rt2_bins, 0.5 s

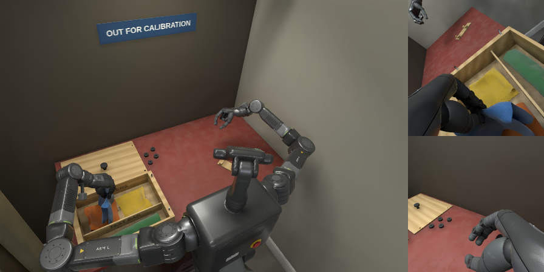R 522 -293 1092, -10 64 -76, 96 25 9, 22, tips 15 28 125, 24 66 125, 6 66 126, -10 41 66, -21 39 60. L 412 344 998, 0 0 -100, -1 100 0, 0, tips 14 -37 126, 25 -50 126, 6 -52 126, -10 -43 56, -22 -42 51. Base. Camera -318 369 2026, 59 -41 -69, -49 -87 9

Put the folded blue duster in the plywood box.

0 128 128 128 128 128 128 196 128 128 128 128 128 128 128 128 128 128 128 128 128 128 128 128 102 122 128 128 128 255 128 128 128 128 128 128 128 128 128 128 128 128 128 128 128 128 128 128
